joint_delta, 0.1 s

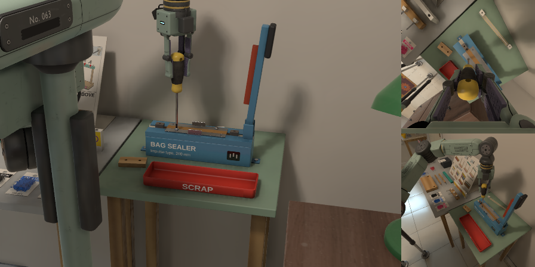R joints -43 114 81 90 65 98 -109, 736 -56 242, -1 0 -100, 86 -52 0, 30. Torso joints 612. Base. Camera -449 -498 642, 87 27 -41, 31 -95 3

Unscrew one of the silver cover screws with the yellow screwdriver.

R497500496503499500273470 T499
